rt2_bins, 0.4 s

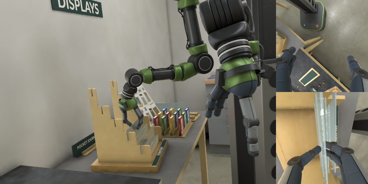R 369 -213 155, -21 9 -97, -87 43 23, 2, tips 0 -10 144, 12 9 146, -12 9 146. L 281 462 325, 0 -26 -97, 0 97 -26, 126, tips 0 75 145, 12 -74 147, -12 -74 147. Base. Camera 559 921 504, -19 -97 -16, -97 21 -11

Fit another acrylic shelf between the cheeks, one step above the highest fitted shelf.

0 130 124 164 124 134 121 205 128 120 129 128 137 128 128 138 128 128 128 128 128 128 128 0 128 128 128 128 128 128 128 128 128 128 128 128
